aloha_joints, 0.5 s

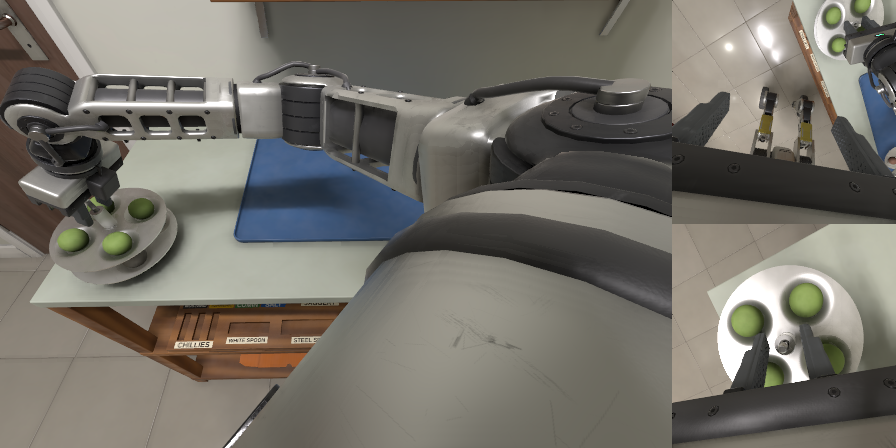R joints 70 20 -70 77 -122 76 26, 591 -51 121, 38 19 -91, 44 -90 0, 34. L joints 141 16 -122 68 -41 98 -138, 461 108 434, 0 0 -100, 0 -100 0, 110. Torso joints 394. Base. Head -51 52. Camera 88 -58 480, 39 -48 -79, -78 -63 0
[2.461, 0.275, -2.122, 1.189, -0.712, 1.711, -2.412, 1.00, 1.227, 0.342, -1.216, 1.337, -2.134, 1.320, 0.460, 0.31, 0.394, 0.000, 0.000, 0.000, -0.890, 0.908]

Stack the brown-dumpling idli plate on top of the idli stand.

[2.461, 0.275, -2.121, 1.189, -0.712, 1.711, -2.412, 1.00, 1.264, 0.585, -1.128, 1.644, -1.977, 1.442, 0.370, 0.31, 0.394, 0.000, 0.000, 0.000, -0.893, 0.906]
